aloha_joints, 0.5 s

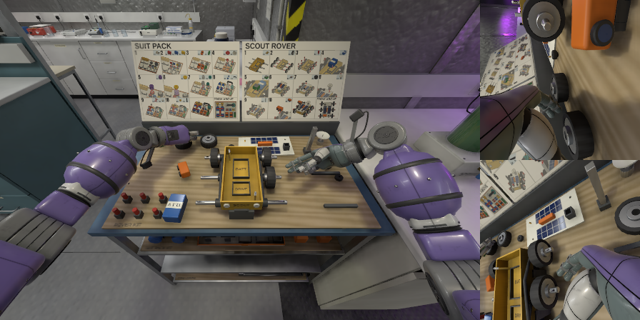R joints 54 35 -10 90 81 -89 62, 511 -162 945, -30 90 -33, 71 -1 -70, 76, tips 15 1 124, 24 92 126, 6 92 126, -10 41 66. L joints 70 34 -38 67 69 -32 -91, 726 236 893, 79 21 -57, -26 97 0, 92, tips 15 7 124, 24 -100 126, 7 -100 125, -10 -41 66. Torso joints 436. Base. Head 0 45. Camera 166 0 1322, 71 0 -70, 0 -100 0
[1.219, 0.587, -0.669, 1.167, 1.210, -0.565, -1.591, 0.96, 0.015, 0.007, 0.124, 0.024, -0.100, 0.126, 0.007, -0.100, 0.125, -0.010, -0.041, 0.066, 0.936, 0.605, -0.175, 1.570, 1.405, -1.558, 1.082, 0.79, 0.015, 0.001, 0.124, 0.024, 0.092, 0.126, 0.006, 0.092, 0.126, -0.010, 0.041, 0.066, 0.436, 0.000, 0.000, 0.000, 0.001, 0.781]

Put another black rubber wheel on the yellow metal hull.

[1.200, 0.567, -0.669, 1.120, 1.252, -0.530, -1.663, 0.68, 0.015, -0.008, 0.125, 0.024, -0.086, 0.126, 0.007, -0.086, 0.125, -0.010, -0.041, 0.066, 0.935, 0.605, -0.175, 1.570, 1.405, -1.558, 1.082, 0.79, 0.015, 0.001, 0.124, 0.024, 0.092, 0.126, 0.006, 0.093, 0.126, -0.010, 0.041, 0.065, 0.436, 0.000, 0.000, 0.000, 0.001, 0.781]
